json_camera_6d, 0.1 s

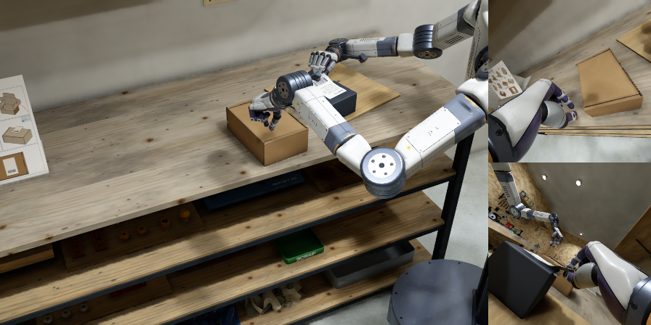R 251 -280 2040, -40 87 -29, -27 -42 -87, 0, tips 15 43 123, 16 55 125, 6 45 63, -10 41 56, -22 42 51. L 69 -108 1706, 3 72 69, 70 48 -53, 0, tips 15 -37 124, 16 -57 125, 6 -43 74, -10 -40 66, -21 -39 60. Base. Camera 1121, -3 -79 -61
{"right": {"position": [0.251, -0.280, 2.040], "rotation": [0.873, 0.272, -0.404, -0.272, -0.417, -0.867], "gripper": 0.000, "thumb": [0.015, 0.043, 0.123], "index": [0.016, 0.055, 0.125], "middle": [0.006, 0.045, 0.063], "ring": [-0.010, 0.041, 0.056], "little": [-0.022, 0.042, 0.051]}, "left": {"position": [0.069, -0.108, 1.706], "rotation": [0.710, -0.506, 0.490, 0.704, 0.476, -0.527], "gripper": 0.000, "thumb": [0.015, -0.037, 0.124], "index": [0.016, -0.057, 0.125], "middle": [0.006, -0.043, 0.074], "ring": [-0.010, -0.040, 0.066], "little": [-0.021, -0.039, 0.060]}, "base": [0.000, 0.000, 0.000]}

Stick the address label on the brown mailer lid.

{"right": {"position": [0.250, -0.292, 2.032], "rotation": [0.873, 0.273, -0.404, -0.272, -0.417, -0.867], "gripper": 0.000, "thumb": [0.017, 0.054, 0.119], "index": [0.018, 0.045, 0.121], "middle": [0.006, 0.046, 0.062], "ring": [-0.010, 0.043, 0.055], "little": [-0.021, 0.041, 0.051]}, "left": {"position": [0.069, -0.108, 1.706], "rotation": [0.710, -0.506, 0.491, 0.704, 0.476, -0.527], "gripper": 0.000, "thumb": [0.015, -0.037, 0.124], "index": [0.016, -0.057, 0.125], "middle": [0.006, -0.043, 0.073], "ring": [-0.010, -0.040, 0.066], "little": [-0.021, -0.039, 0.060]}, "base": [0.000, 0.000, 0.000]}
